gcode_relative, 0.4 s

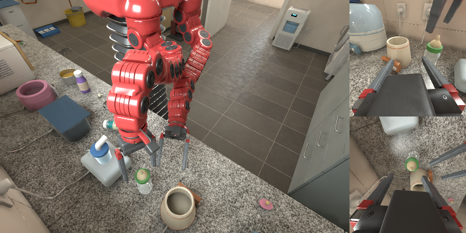R 494 -611 193, 16 -18 -97, 31 94 -13, 80. L 534 -507 109, 48 -82 -30, -84 -53 10, 80. Camera 706 -737 703, -38 53 -76, 79 61 3

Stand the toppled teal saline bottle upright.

T1 G91 G1 X1.6 Y1.1 Z1.1 A-3.9 B9.4 C40.3 S80.0
T2 G91 G1 X70.0 Y57.2 Z12.1 A3.7 B9.0 C6.1 S79.8
